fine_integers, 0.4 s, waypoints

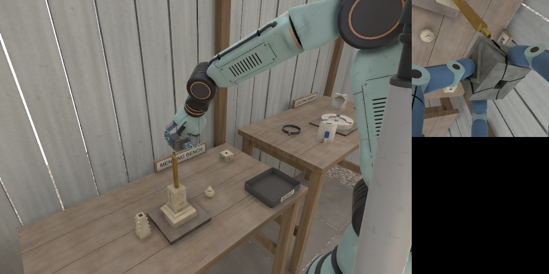R 502 148 343, 48 -2 -87, 87 -4 48, 44, tips 0 -15 145, 34 19 146, -32 17 146. Base. Camera -88 518 720, 70 -55 -46, -62 -79 0
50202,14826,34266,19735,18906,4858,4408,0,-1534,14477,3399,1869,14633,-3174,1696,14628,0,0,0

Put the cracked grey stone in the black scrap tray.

47677,2320,27800,22360,15283,3929,2952,0,85,13637,401,671,13433,-222,550,13379,-9,20,-1
